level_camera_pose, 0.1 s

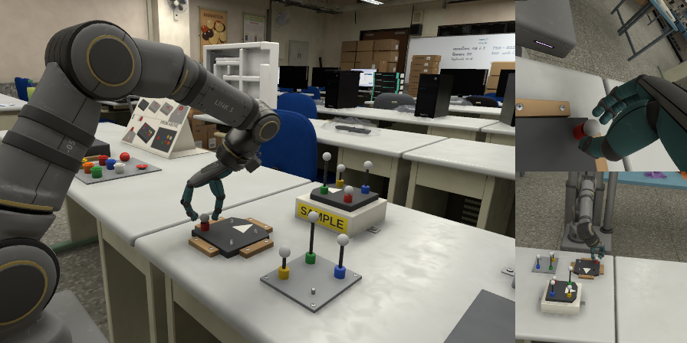R -100 278 649, 0 100 0, -100 0 0, 27, tips 12 20 104, 17 59 105, 4 59 105. Base. Camera 326, 1 28 96, 100 -2 0
R475570412500600500400500500027t500500500i500500500m500500500 B500500500

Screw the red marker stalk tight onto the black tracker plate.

R475569412500600500400500500024t500502500m500499500
